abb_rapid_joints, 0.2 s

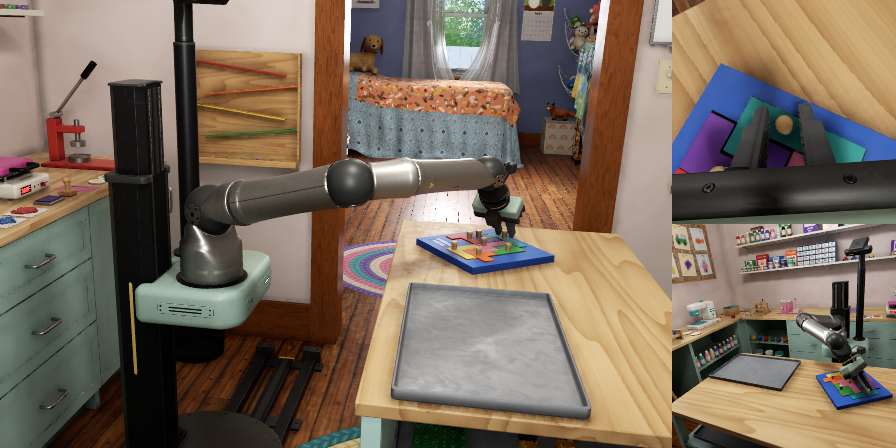R joints 28 72 81 75 -52 48 -27, 718 227 42, 28 60 -75, 91 -42 -1, 23. Torso joints 336. Base. Camera 564 -1468 524, -15 95 -28, 99 16 3
MoveAbsJ [27.9,71.8,81.0,75.2,-52.5,48.4,-26.7], vmax, fine, tool0;
g_MoveTo 23.4;
Set_torso [336.1];
Set_base [0.0,0.0,0.0];

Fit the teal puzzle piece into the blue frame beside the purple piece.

g_MoveTo 28.3;
Set_base [0.0,0.1,0.0];
